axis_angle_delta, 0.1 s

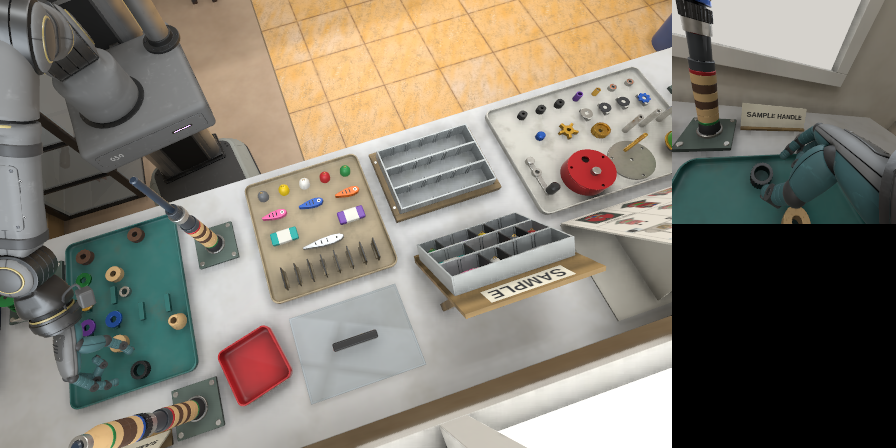R 621 -129 802, 35 36 -86, 72 -69 0, 25, tips 12 14 104, 13 65 105, 6 36 62. Base. Camera 792 238 1419, -34 11 -93, 46 89 -6

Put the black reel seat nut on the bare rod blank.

position: 0.9 1.0 -1.2; rotation: -0.01 0.00 -1.00 3.8; thumb: 0.0 0.0 0.0; index: 0.0 0.0 0.0; middle: 0.0 0.0 -0.1
